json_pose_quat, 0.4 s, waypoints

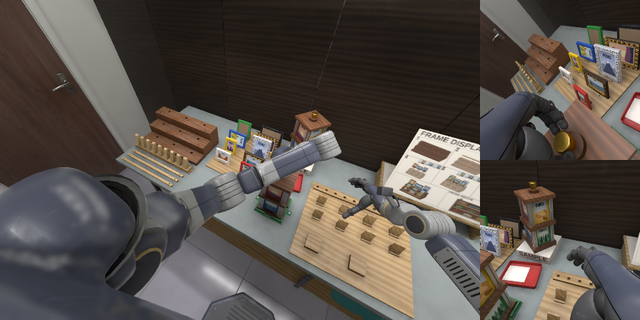R 584 -119 286, -1 58 -81, 100 2 0, 96, tips 15 -31 112, 21 124 112, 4 125 113, -13 125 109, -29 120 90. L 586 125 306, 1 -1 -100, -28 -96 0, 29, tips 15 -24 124, 23 -68 125, 7 -68 125, -10 -40 66, -21 -39 60. Base. Head 30 48. Camera 103 37 873, 57 33 -75, 50 -87 0
{"right": {"position": [0.584, -0.119, 0.286], "rotation": [0.218, -0.668, -0.678, -0.215], "gripper": 0.096, "thumb": [0.015, -0.031, 0.112], "index": [0.021, 0.124, 0.112], "middle": [0.004, 0.125, 0.113], "ring": [-0.013, 0.125, 0.109], "little": [-0.029, 0.120, 0.090]}, "left": {"position": [0.586, 0.125, 0.306], "rotation": [0.002, 0.990, -0.141, 0.005], "gripper": 0.029, "thumb": [0.015, -0.024, 0.124], "index": [0.023, -0.068, 0.125], "middle": [0.007, -0.068, 0.125], "ring": [-0.010, -0.040, 0.066], "little": [-0.021, -0.039, 0.060]}, "base": [0.000, 0.000, 0.000], "head": [0.525, 0.845]}

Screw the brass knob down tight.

{"right": {"position": [0.584, -0.118, 0.287], "rotation": [0.217, -0.668, -0.679, -0.214], "thumb": [0.015, -0.031, 0.111], "index": [0.021, 0.124, 0.111], "middle": [0.004, 0.125, 0.112], "little": [-0.029, 0.121, 0.089]}, "left": {"position": [0.585, 0.125, 0.306], "rotation": [0.001, 0.921, -0.390, 0.000], "gripper": 0.006, "thumb": [0.018, -0.058, 0.112], "index": [0.022, -0.051, 0.120], "middle": [0.005, -0.051, 0.119], "ring": [-0.010, -0.040, 0.063], "little": [-0.021, -0.039, 0.058]}}
